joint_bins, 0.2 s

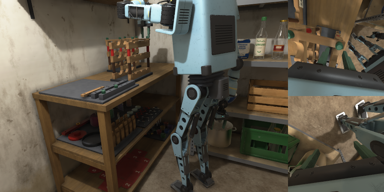R joints -10 17 -45 39 -162 8 -132, -27 -262 432, 5 13 -99, 31 94 14, 110. L joints 107 16 -86 83 98 -98 2, 471 44 1152, 0 0 -100, -91 -41 0, 41. Torso joints 516. Base. Camera -734 999 1172, 76 -57 -32, -61 -79 -4

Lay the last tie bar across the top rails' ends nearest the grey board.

128 128 127 128 129 128 128 255 128 155 129 157 130 127 130 96 128 128 128 128
